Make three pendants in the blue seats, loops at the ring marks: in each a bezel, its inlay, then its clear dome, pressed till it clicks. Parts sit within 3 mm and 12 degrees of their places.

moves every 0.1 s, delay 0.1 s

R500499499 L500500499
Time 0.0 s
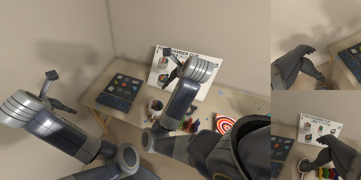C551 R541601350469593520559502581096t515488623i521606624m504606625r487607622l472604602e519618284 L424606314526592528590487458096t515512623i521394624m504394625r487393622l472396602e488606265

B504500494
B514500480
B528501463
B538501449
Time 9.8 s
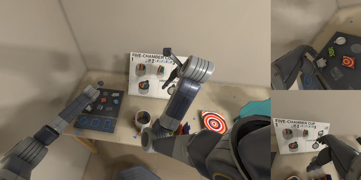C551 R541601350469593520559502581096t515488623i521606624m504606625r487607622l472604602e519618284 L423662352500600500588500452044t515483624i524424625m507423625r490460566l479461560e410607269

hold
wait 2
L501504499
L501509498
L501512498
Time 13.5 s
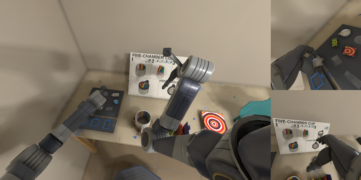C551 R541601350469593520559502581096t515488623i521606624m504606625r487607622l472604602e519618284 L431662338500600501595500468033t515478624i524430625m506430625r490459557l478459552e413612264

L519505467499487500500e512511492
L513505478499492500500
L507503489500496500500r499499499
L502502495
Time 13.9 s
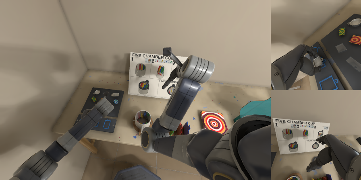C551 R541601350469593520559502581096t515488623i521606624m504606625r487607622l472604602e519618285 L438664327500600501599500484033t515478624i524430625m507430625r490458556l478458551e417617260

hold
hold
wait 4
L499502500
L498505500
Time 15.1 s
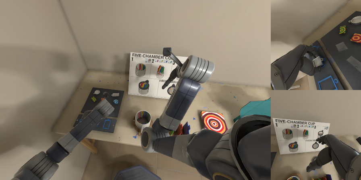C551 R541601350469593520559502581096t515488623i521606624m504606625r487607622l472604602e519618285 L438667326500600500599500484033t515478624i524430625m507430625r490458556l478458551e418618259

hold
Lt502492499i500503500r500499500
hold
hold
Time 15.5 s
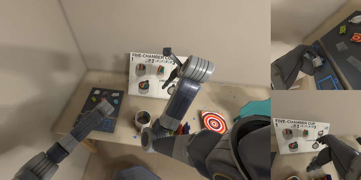C551 R541601350469593520559502581096t515488623i521606624m504606625r487607622l472604602e519618285 L437667326500600500599500484033t516478625i524430626m507430625r490457556l478458551e418618259

Lt500496499i500502499m500502499
Lt499500500i500500499m500501500r500501500
Lt499502500i500499500m500498500
Lt499503500i500497500m500497500
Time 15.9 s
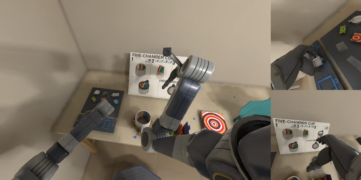C551 R541601350469593520559502581096t515488623i521606624m504606625r487607622l472604602e519618285 L437667326500600500599500484035t516479625i524429625m507430625r490457556l478458551e418618259

Lt500504500i500496500m500496500
Lt500504500i500495500m500494500r500501502l500501501
Ll501502505
Lr500501506l500501504
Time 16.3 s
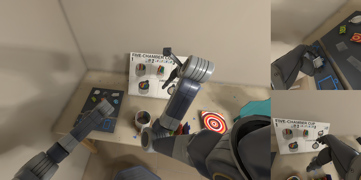C551 R541601350469593520559502581096t515488623i521606624m504606625r487607622l472604602e519618285 L437667326500600500599500484045t515484625i524424625m507423625r490459557l478459552e418618259

Lr500501504l501502504
Ll501501504
Lr500500502l501501504
Lr500500502
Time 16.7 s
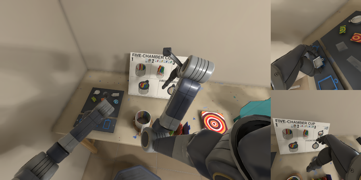C551 R541601350469593520559502581096t515488623i521606624m504606625r487607622l472604602e519618285 L437667326500600500599500484046t515484625i524423625m507422625r490460562l479461557e418618259

L500497499r500500502
L500494499r500500502l500500501
L500490499r500500502
L500486499r500500502
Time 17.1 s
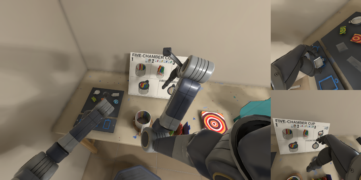C551 R541601350469593520559502581096t515488623i521606624m504606625r487607622l472604602e519618285 L437665326500600501599500484046t515484625i524423625m507422625r490460565l478461559e417618259

L500486501500501500500
L500488505500502500500
L498492515500506500500
L496497529500512500500e493486518
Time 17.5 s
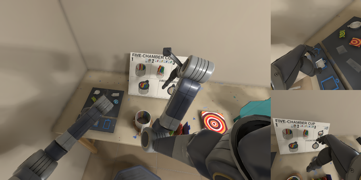C551 R541601350469593520559502581096t515488623i521606624m504606625r487607622l472604602e519618285 L437660330500600500598500480046t515484625i524423625m507422625r490460566l478461559e416616262

L494499542500518500500e492481523
L493499551500522500500e494480524
L492499555500523500500e497479524
L492499556501523500500e499479525
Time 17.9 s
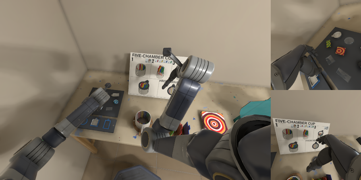C551 R541601350469593520559502581096t515488623i521606624m504606625r487607622l472604602e519618284 L434660351500600499587500452046t515484625i524423625m507422625r490460566l478461559e414607272

L492499556501524500500e502479524
L492500556501524500500e506478525
L493502553501523500500
L494506547501520500500
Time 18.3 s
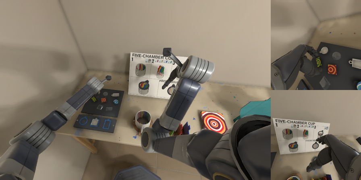C551 R541601350469593520559502581096t515488623i521606624m504606625r487607622l472604602e519618284 L431661375500600499565500424046t515484625i524423625m507422625r490460566l478461559e417598283

L495507535501515500500
L497506519501509500500
L498504507502504500500
L499501501
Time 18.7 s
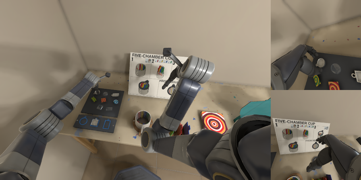C552 R541601350469593520559502581096t515488623i521606624m504606625r487607622l472604602e519618284 L429663385500600499553500415046t515484625i524423625m507422625r490460566l478461559e422594288

hold
L500500499500500500500
hold
L501499499
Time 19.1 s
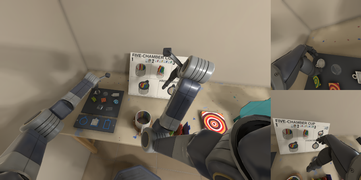C551 R541601350469593520559502581096t515488623i521606624m504606625r487607622l472604602e519618284 L429664386500600500553500415046t515484625i524423625m507422625r490460566l478461559e423594288

hold
hold
L500499498
L500502498
L500506497500501500500
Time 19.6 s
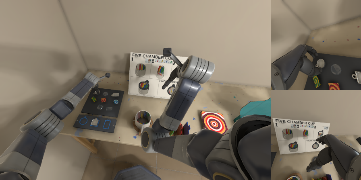C551 R541601350469593520559502581096t515488623i521606624m504606625r487607622l472604602e519618284 L429664386500600500553501415046t515484625i524423625m507422625r490460566l478461559e423594288

L501509497500502500500
L501512498
L501511499
L500507498
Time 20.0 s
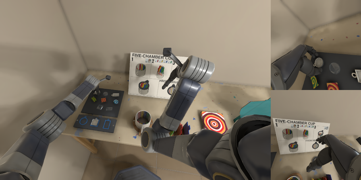C551 R541601350469593520559502581096t515488623i521606624m504606625r487607622l472604602e519618284 L429668386500600500551500414046t515484625i524423625m507422625r490460566l478461559e424595288

L500504498
hold
L500500499
Lt500499500
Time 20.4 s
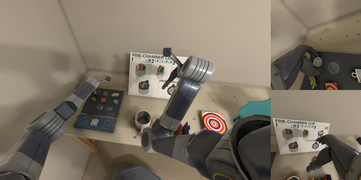C551 R541601350469593520559502581096t515488623i521606624m504606625r487607622l472604602e519618284 L429670386500600500552500414046t515484625i524423625m507422625r490460566l478461559e426595289

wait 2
Lt500494500i500505500m500505500
hold
Li500505500m500505500
L500500499500500500500t500495500i500505500m500505500
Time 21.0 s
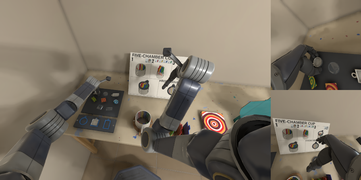C551 R541601350469593520559502581096t515488623i521606624m504606625r487607622l472604602e519618284 L429670386500600500552500414039t515481625i524428625m507427625r490460566l478461559e426595289

Lt500495500i500505500m500505500
Lt500494500i500505500m500505500
L499500498t501497500i499501500m500501500
Lt501492498i499502499m500502499r500500499l500500499
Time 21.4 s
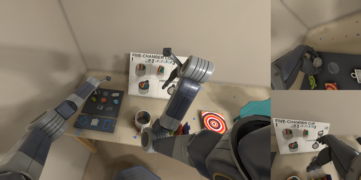C551 R541601350469593520559502581096t515488623i521606624m504606625r487607622l472604602e519618284 L430670386500600500551500414034t514480625i524431626m507430626r490460566l478461559e426595289

Lt501489498i499503499m500503499r500500497l501500497
hold
L500498499t501489498i499506499m499505498r500500497l501499497
L500494498r500500497l501499497
